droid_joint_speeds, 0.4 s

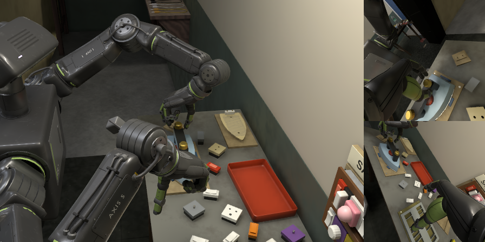R joints 130 75 -91 116 110 -82 12, 377 -274 213, 0 1 -100, 82 57 0, 96, tips 15 -12 123, 23 106 124, 6 106 125, -10 40 66, -21 39 60. L joints 124 9 -124 70 142 -115 -164, 437 115 129, -1 0 -100, 85 -53 -1, 36, tips 15 -21 125, 24 -72 125, 6 -72 125, -10 -40 66, -21 -39 59. Torso joints 239. Base. Camera 271 -856 782, 15 82 -55, 99 -16 3

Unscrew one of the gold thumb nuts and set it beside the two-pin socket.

[0.00, 0.00, 0.00, 0.00, 0.00, 0.00, 0.00, 0.00, 0.000, 0.000, 0.000, 0.000, 0.000, 0.000, 0.000, 0.000, 0.000, 0.000, 0.000, 0.000, 0.000, 0.000, 0.000, -0.01, 0.02, 0.00, 0.00, 0.02, 0.02, 0.06, 0.76, 0.000, -0.018, 0.000, 0.000, 0.018, 0.000, 0.000, 0.015, 0.000, 0.000, 0.000, 0.000, 0.000, 0.000, 0.000, 0.000, 0.000, 0.000, 0.000]
